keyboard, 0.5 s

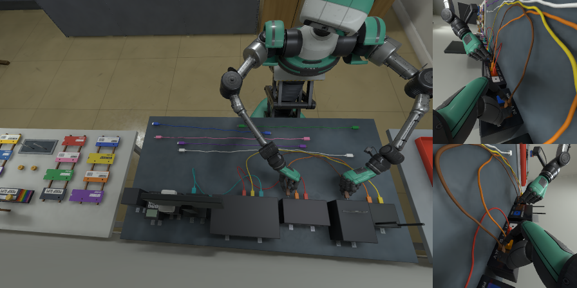R 246 892 171, -5 72 -69, 100 1 -6, 4, tips 16 33 124, 16 60 126, 7 45 63, -10 43 57, -22 42 51. L 493 892 154, -6 73 -68, 100 0 -9, 3, tips 15 -35 124, 16 -61 126, 6 -45 63, -10 -43 57, -22 -42 51. Base. Camera 939, -8 91 41, 100 8 0

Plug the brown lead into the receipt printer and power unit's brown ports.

R> f1 s2 x4 L> a1 s3 x3
